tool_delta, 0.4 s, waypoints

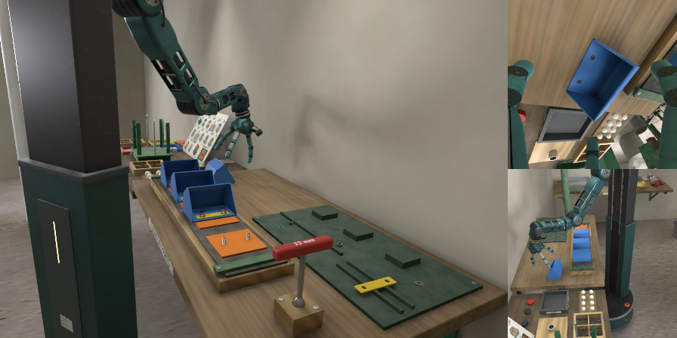R -78 283 1296, -31 94 -14, -87 -34 -35, 148, tips 0 -84 153, 73 42 153, -73 42 153. Base. Camera 1242, 1 26 97, 100 -4 0

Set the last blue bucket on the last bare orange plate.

R498497557500500499500t500501501i500500500m500500500 B500500500
